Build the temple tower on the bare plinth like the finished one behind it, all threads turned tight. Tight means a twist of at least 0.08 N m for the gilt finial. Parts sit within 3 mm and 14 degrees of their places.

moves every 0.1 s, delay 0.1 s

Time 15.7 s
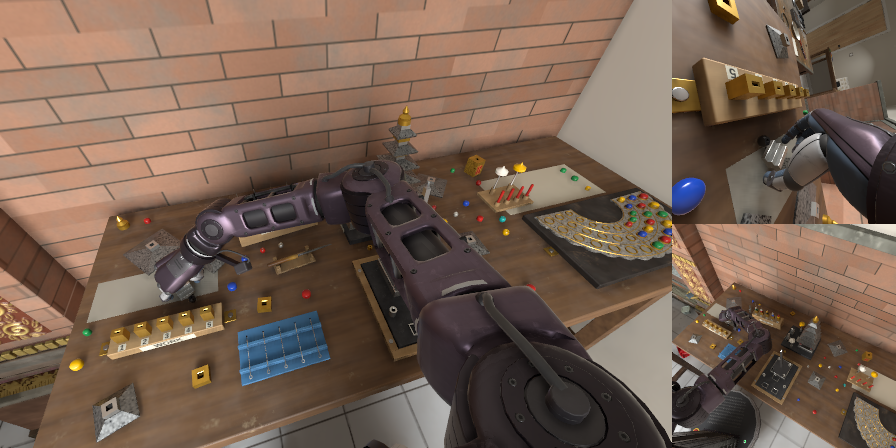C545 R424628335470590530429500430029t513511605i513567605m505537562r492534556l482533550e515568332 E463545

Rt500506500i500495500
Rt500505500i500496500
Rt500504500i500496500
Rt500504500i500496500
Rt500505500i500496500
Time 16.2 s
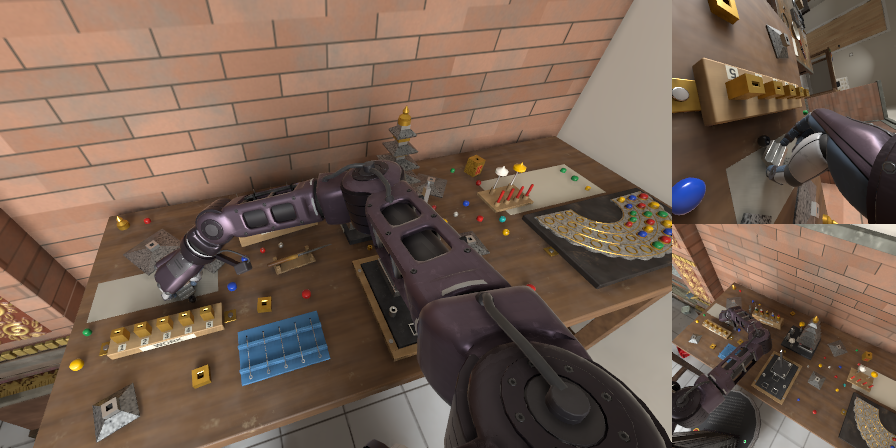C545 R424628335470590530429500430016t513520605i513560605m505537562r492534556l482533550e515568332 E463545

Rt500501500i500499500
Rt500505499i500495499m500500499r500500499
Rt500510498i501490498m500500497r500500497l500500498
R499498499t501512497i502488497
R499492499500500499500m500500497
R500484499501500498500t501513497i501488497m500500497r500500498l501500498
R503474497502502495500r500500498
R508467496503505491500m500500497r500500498l500500498
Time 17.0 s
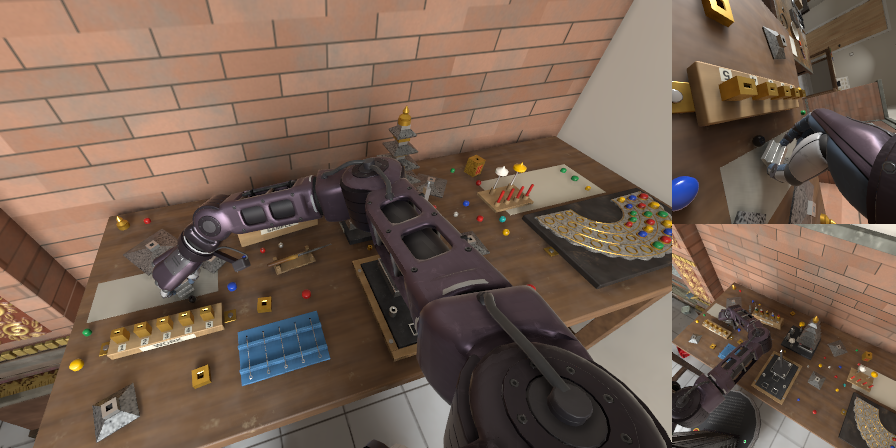C545 R424624335472591531429502430014t513521605i513559605m505537558r492534552l483533547e515564333 E463545

R519461494503507488500r500500498l500500498
R531460493504508488500
R543464493503508491500m500500498r500500498l500500498
R549470493502507495500e542471502
R554477494500506498500
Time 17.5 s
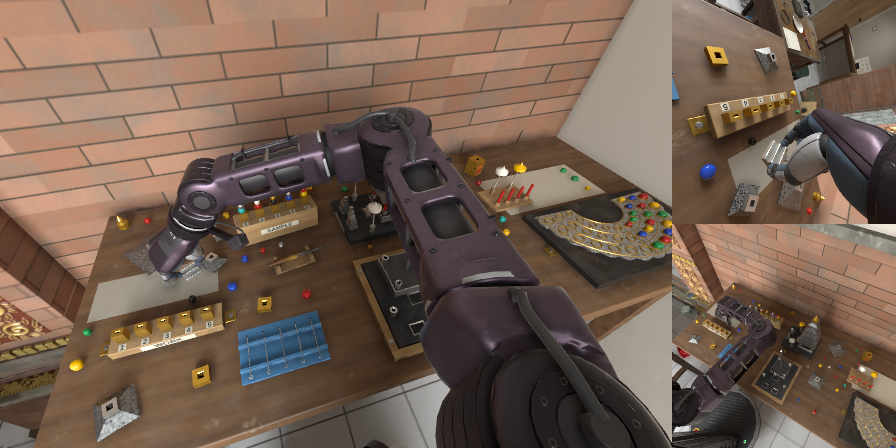C545 R436608333489592538423517438014t513521605i512558605m505537555r492534550l482533545e521549335 E463545

R556483495499505500500m500501498r500501498l500501499
R559490496499505502500
R559493497499504504500
R559497498498504504500
R560499498498504504500r499501499l500501499
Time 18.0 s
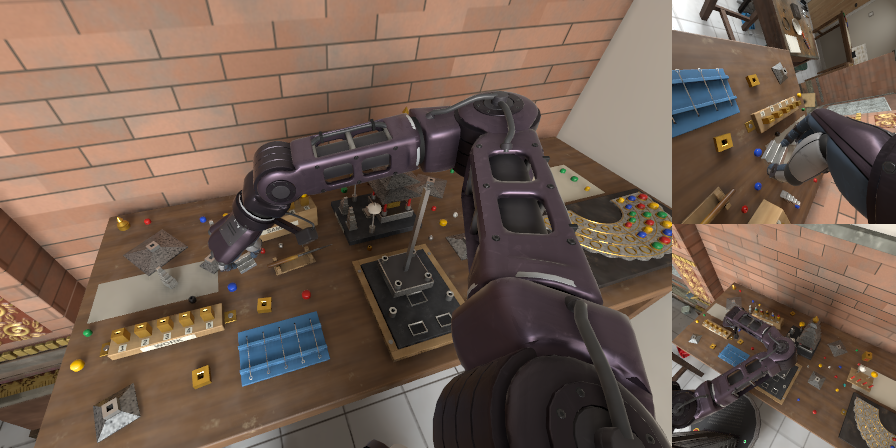C545 R466600331491592538417514446015t513521605i512558605m505538552r492534548l482534543e557546330 E463545

R560502498499504504500
R559503499499505504500
R559506499499505503500
R558507500500506502500
R558509499500506502500e545516445
